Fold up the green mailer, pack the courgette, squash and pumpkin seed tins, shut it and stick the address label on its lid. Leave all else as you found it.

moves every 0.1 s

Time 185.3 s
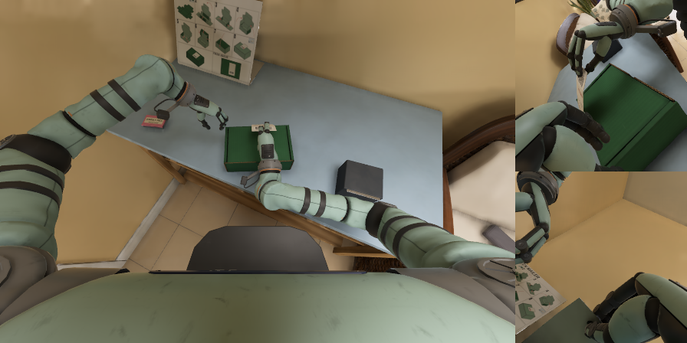C565 R503606335496540591497408540000t513535604i517543605m503544605e578611267 L464613344500600500400500495029t512482605i517441605m504440605e394571289 E500557

hold
hold
R502499500
hold
hold
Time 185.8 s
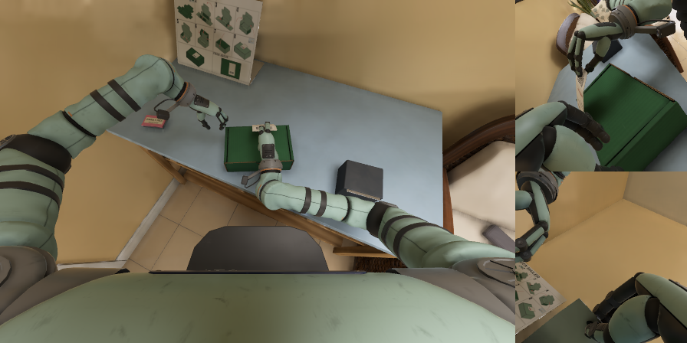C565 R503606336496540591497408540000t513535604i517543605m503544605e578611267 L464613344500600500400500495029t512482605i517441605m504440605e394571289 E500557

hold
R501504499 L516501502
R501509499 L530504505
R501510497 L535504506
R501510495 L536503505
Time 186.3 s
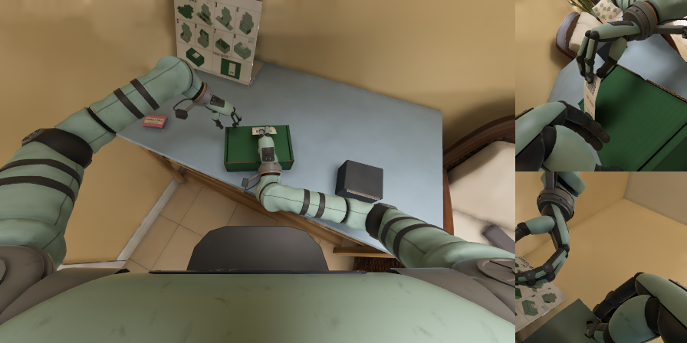C565 R503611335496540591497408540000t513535604i517543605m503544605e578612266 L476615346500600499400500495029t512482605i517441605m504440605e401573294 E500557

R501509493 L536503505
R501508491 L535505505
R501509491 L534505504
R500509492 L533506503
R500509493 L530507502
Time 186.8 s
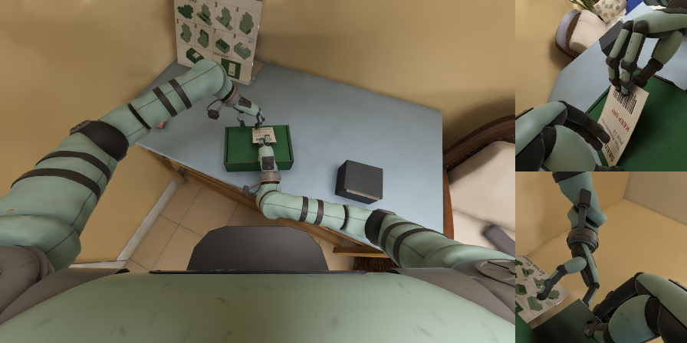C565 R503616331496540591498408540000t513535604i517543605m503544605e578613263 L493618349500600499400500496029t512482605i517441605m504440605e417575301 E500557

R501509493 L526507501
R501509493e500501499 L520505500
R500508493 L513504499
R500504496 L507505499
L502506499
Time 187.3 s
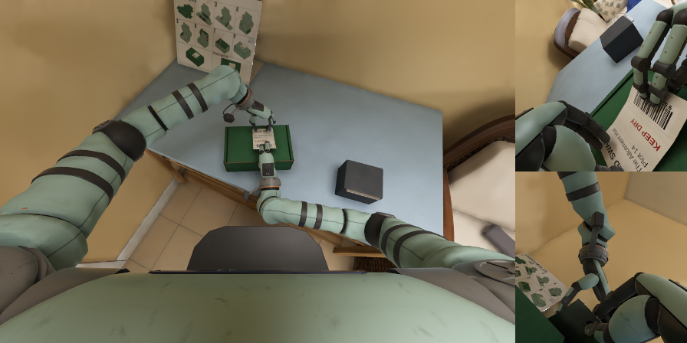C565 R503621328496540592498408540000t513535604i517543605m503544605e578614261 L502623349500600499400500495029t512482605i517441605m504440605e425577302 E500557

R500499499499500500500 L500507499
L500507499
L500506499
L500506499
Lt500499500
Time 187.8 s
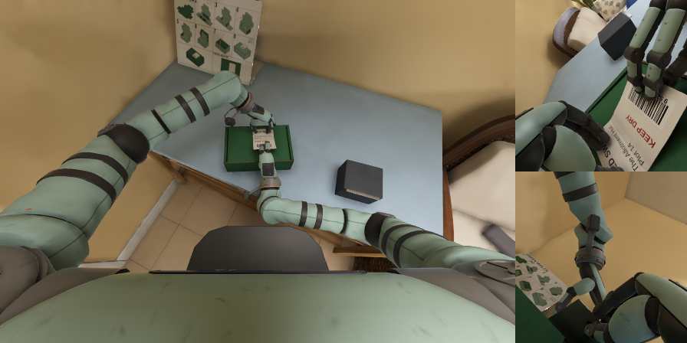C565 R504621329496541591498409541000t513535604i517543605m503544605e578614261 L503626350500600500400500495029t512482604i517441605m504440605e426579302 E500557

L499505499
Li501499501
hold
Rt500507497i500495498m500498499 Lm499500501
Rt500502499i500498499m500499500 Lt500498500i501498500
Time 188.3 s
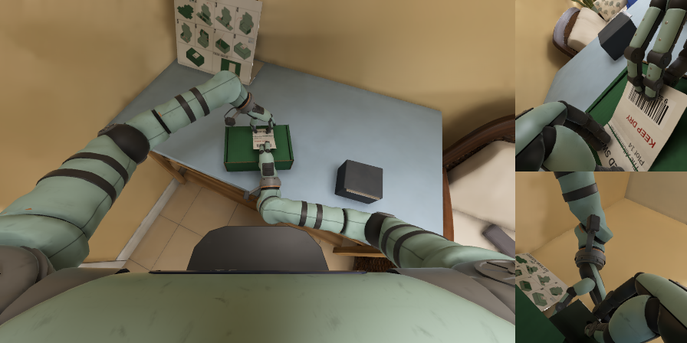C565 R504621329496541591498409541000t513534604i518543605m503544605e578614262 L503626350500600500400500495029t513482604i518441605m503440605e426579302 E500557

Rt500499500i500501500m500501500
Rt500499500
Rt500498500i500502500m500502500 Li500498500
Rt500498500i500503500m500503500 L499505499500500500500t501497500
Rt500494500i500506500m500507500 Lm500499501
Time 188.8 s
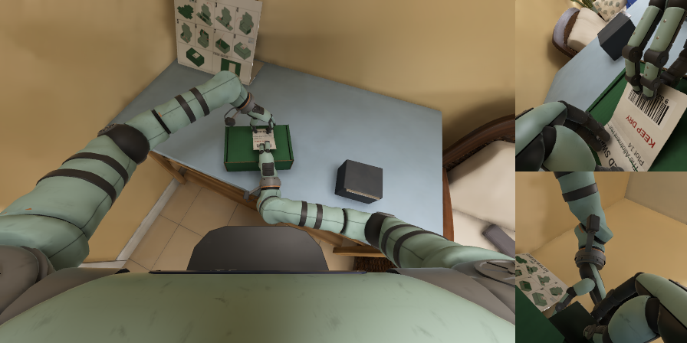C565 R504621329496541591498409541002t512531604i518546605m503546605e578614262 L503626350500600500400500496030t513482604i518439605m503440605e426579302 E500557

Rt500490500i500508500m500508500 Li499500500
Rt500490500i500507500m500507500 Lm501499501
Rt500492500
R500499499
Lt500497500
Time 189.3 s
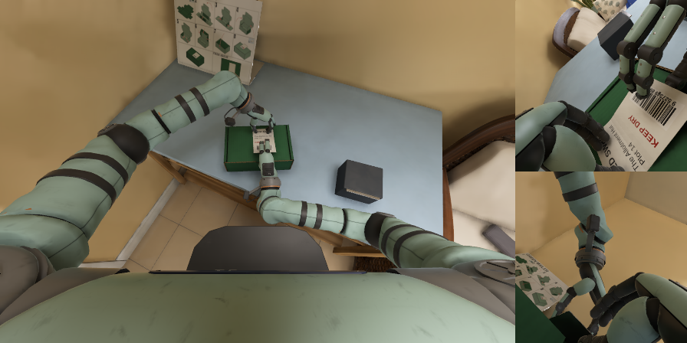C565 R504621329496541591498409541022t513520604i518554605m503554605e578614261 L503625350500600500400500496030t513482605i517439605m504440605e426579302 E500557

Lt500496500i500501501
Rt500501500 Lm500499502
Rt500502500
Rt501503500 Li500501500
R500499498
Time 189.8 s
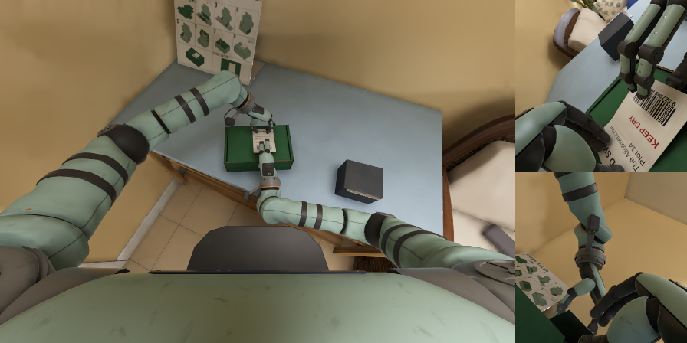C565 R504621329496541591498409541020t513521604i518554605m503555605e578614261 L503625350501600500400501495027t513480605i517440606m504441606e426579302 E500557

R500499497t501503499 Lm500498501
R500498496t500502499 Li500501499
R500498495t500502499 Lt499498499
R500498494t500502500
R500498493 Lt499499499i500499500m500498501
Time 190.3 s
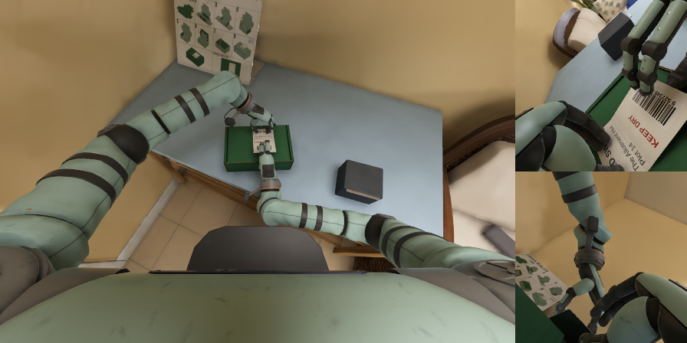C565 R504621327496541591498409541019t513523604i518554605m503555605e578615260 L503625350501600500400501496027t513480604i517441605m504441605e426579302 E500557

R500498493t500502500
R500498493t500502500 Lt499499500
R500497493 Lm500497501
R500498494 Lt499500501m500497502
R500499495 Lm500497502
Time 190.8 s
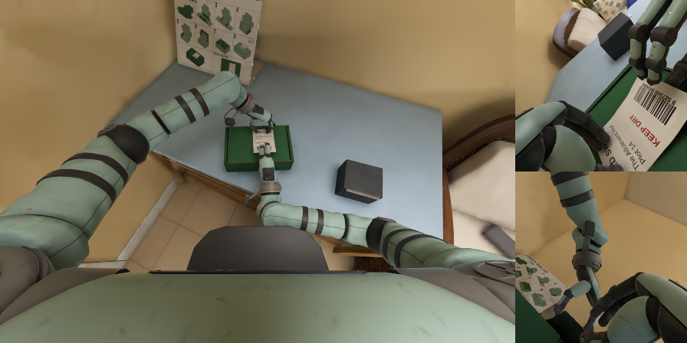C565 R504621325496541591498409541017t513525605i518554605m503555605e579615259 L503626350500600500400500495026t513479604i517440605m504441605e426579302 E500557

R500499494t499499500 Lt499501501i501499501
R501499492
R501499492 Lt499502500m500496502
R500499495 L499505499
Lt499503500i500500499
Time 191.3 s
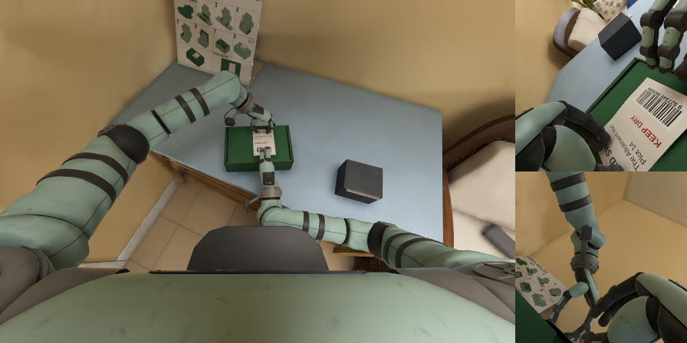C565 R504620321496541591498409541018t512524605i518554605m503555605e579616256 L503625350501600500400501495027t513480604i518440606m504441605e426579302 E500557

hold
Lm499495501
Lt500503500
hold
Lt500504501m500495502
R500499501
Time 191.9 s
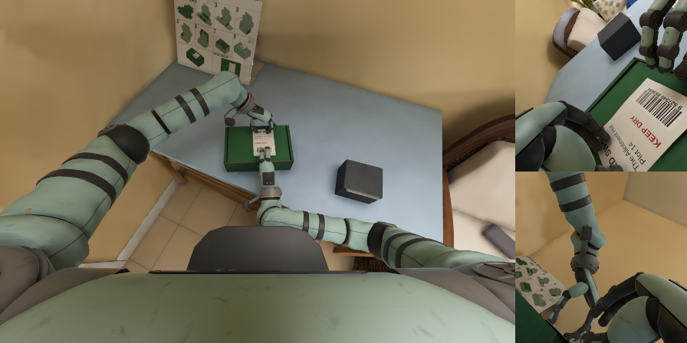C565 R504620321496541591498409541018t512524605i518554605m503555605e579616256 L503626350500600500400500496027t512480604i518440605m503441605e426579302 E500557

hold
Lt500505501i500500501m500494502
hold
hold
R502499494495496499500 Lt500506501m500494502
R504498489489492498500
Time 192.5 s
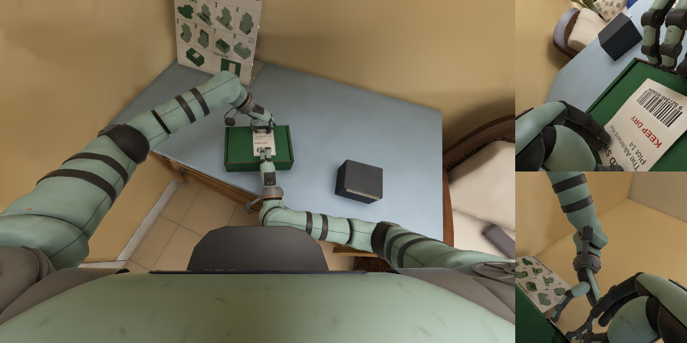C565 R504621320493546588495411546018t512524605i518554605m503555605e581616256 L503625350501600500400501496028t513480604i518440606m503440605e426579302 E500557

R505498487486491498500e524488506
R505498487486490498500e523487509
R504499488486490498500e522487508
R504501488487491498500e520487508 Lm500495502
R504508489490493498500e515489504 Lt500506500i499499499
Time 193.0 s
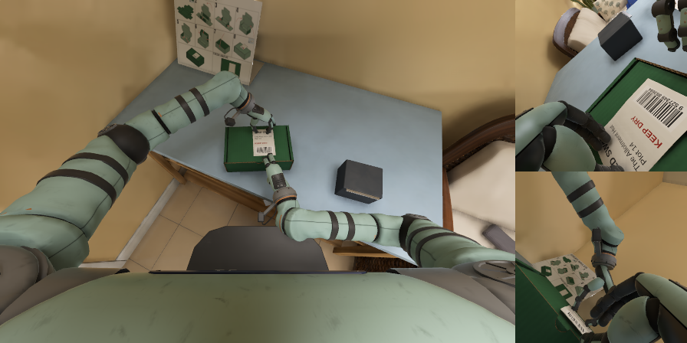C565 R506622312481567572481426565018t512524605i518554605m503555605e593609259 L503626350500600500400500496028t513481605i518441606m503440605e426579302 E500557

R502515491493495499500e509494501
R501519497
R500520504
R499515509 Lt500497500i501501500m500500501
R499508510 Lt501489498i500505499m500503499
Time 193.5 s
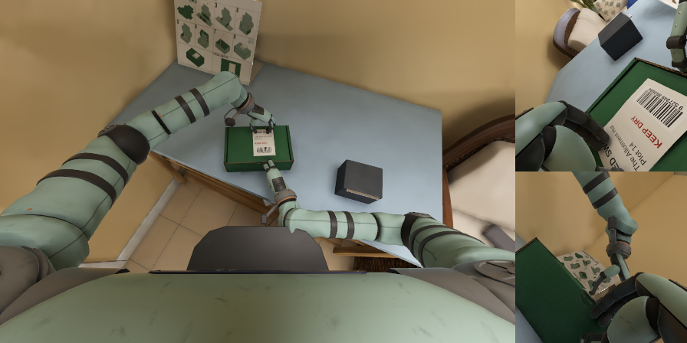C565 R507632313479570568479429567018t512524605i518554605m503554605e595608260 L503626350501600501400501496030t513483604i518440605m503440605e426579302 E500557

R500503507 L499504497t501482496i500510498m500506498
L500503493t502482495i500509498
Rm500503502 L501501491t502488497i500505499
L501499490500501500500t500500501i500499501m500499501
L501498489t499515504i500489503m500493503
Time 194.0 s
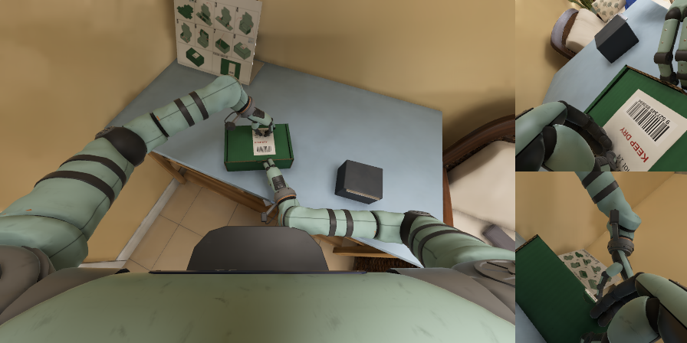C565 R507632314479570568479429567018t512524605i518554605m503554605e594607261 L503626346500600500400500496008t514468601i517449603m503445603e424580301 E500557

R499499499 L500498488i501488503m500492503
L500499487i501489502m500493502
L500501487i500496501m500495502
Rm501501500 L500501487
L500501487m500497501
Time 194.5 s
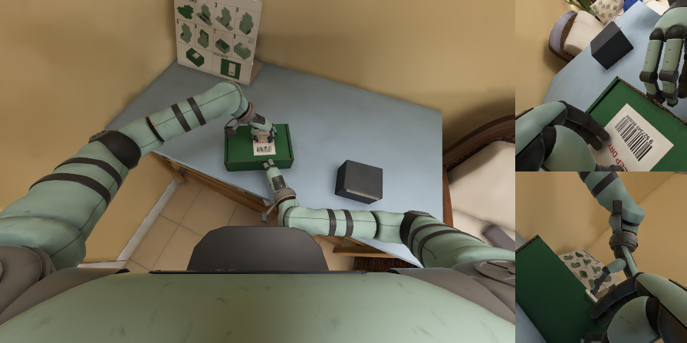C565 R507632314479570568479429567018t512524605i518554605m504555606e594607261 L504626340500600501400500496030t513481604i518437606m503439606e421581299 E500557

L500501487i500501499
L500501486i500502499m501499500
L500501486
L500501485i500501500
Rm499500500 L500501485i500501500m500500501
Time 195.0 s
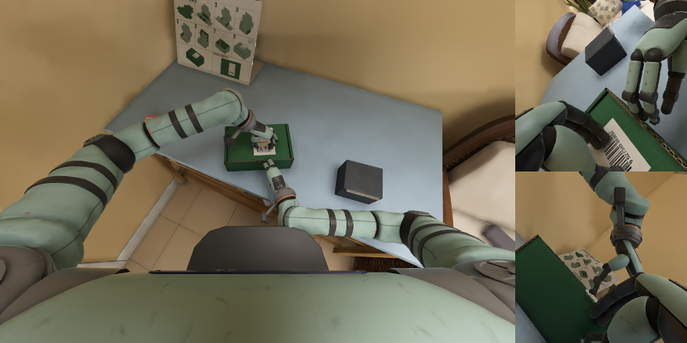C565 R507632314479570568479429567018t512524605i518554605m504555605e594607261 L504626332500600501400500496030t513481604i518439605m504438605e418582298 E500557

L499501485
L499501485m500500501
L500501486
L500501491m500500501
hold
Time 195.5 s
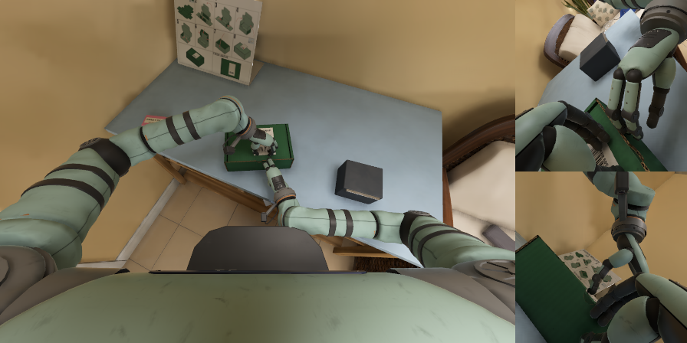C565 R507632314479570568479429567018t512524605i518554605m503555605e594607261 L504626327501600501400501496029t513481604i517440605m503440606e415583296 E500557

hold
Lm500499500
R500499498t500497500i500503500m500504500 L500498499t500503500i500497500m500496500
R500497491t500492500i500509501m500510500 L499486499t500509500i500491500m501489500
R501494483499499500500t500487500i500514501m500514500 L497473499500499500500t500514500i500487500m501484500
R508491484499496499500t500483500i500517500m500516500 L484475499500497500500i500489500m500489500
R516490490499492499500 L471483500500496499500m500495500
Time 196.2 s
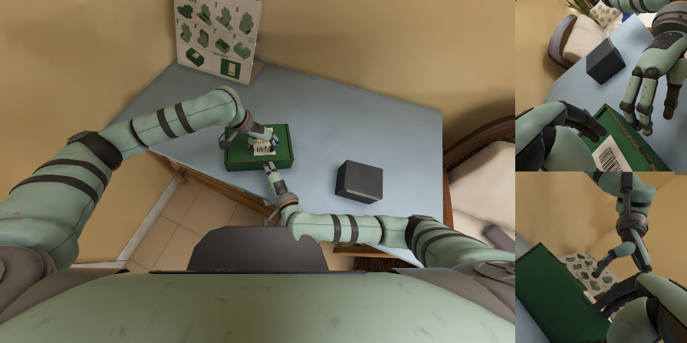C565 R508630309478571567477430567044t512512605i518568606m503569605e597607258 L501618326500600501400500494054t513493604i518428605m504426606e411578297 E500557

R520489494498490499500 L464489501500496498500
R522488497498489499500 L462491501500495498500
R524488499498489499500 L461493501500495498500
R525489498498489499500 L460493501500495498500
R525488498498488499500 L459493501500494499500m500501500
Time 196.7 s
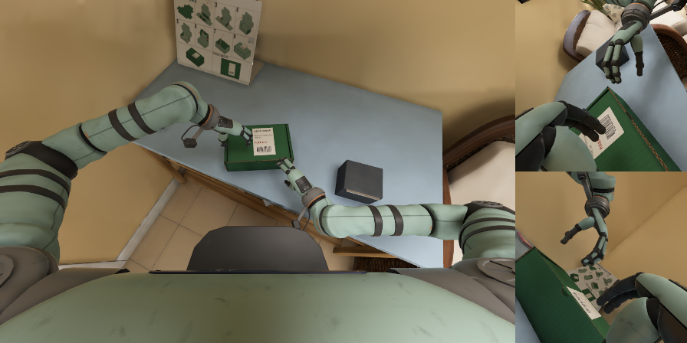C565 R521625307467574558462433564058t512504605i518574605m503574605e616587262 L480614327505600502401505485058t513496604i518426605m504425606e393574287 E500557

R525487499497488498500 L458493501500494499500
R525487499497488498500 L457493501500494498500
R525488499498488499500 L456493501500494498500
R525488499498488499500 L456492501500494498500
R523489498498489499500 L458492500500495499500
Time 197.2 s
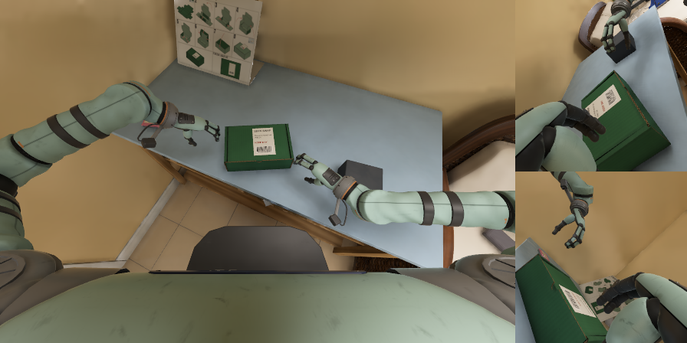C565 R534619306457578546446437556058t512504605i518574605m503574605e628562258 L456610329508600503404509473057t513496604i518426605m504426606e377567272 E500557

R514493498498494499500 L474495500500497500500
L492498500
R501499500
hold
hold
